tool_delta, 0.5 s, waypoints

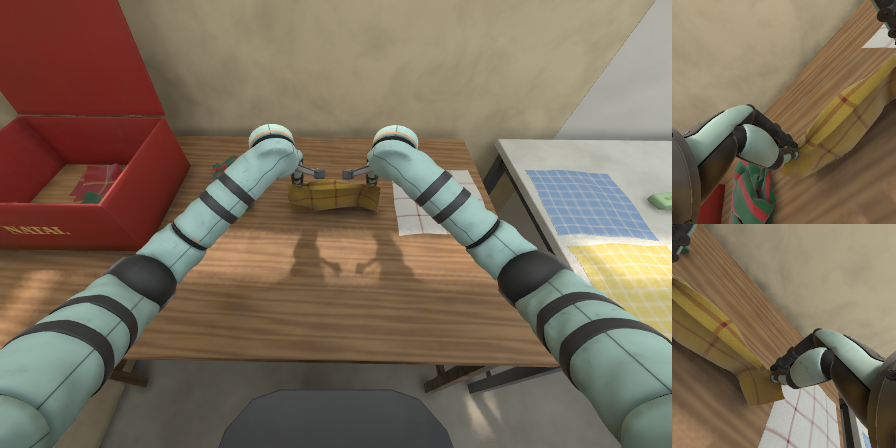R 86 462 488, 0 100 8, 1 -8 100, 0, tips 12 33 105, 19 41 105, 3 39 105. L -92 462 490, 0 100 7, -1 7 -100, 0, tips 14 -31 104, 18 -39 104, 3 -36 105. Base. Head 0 46. Camera 1375, 0 79 61, 100 0 0

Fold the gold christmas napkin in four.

R500458517489500500500t504529486i497482491m502492495 L499543518510499500500t502475489i497517490m502507495 E500500
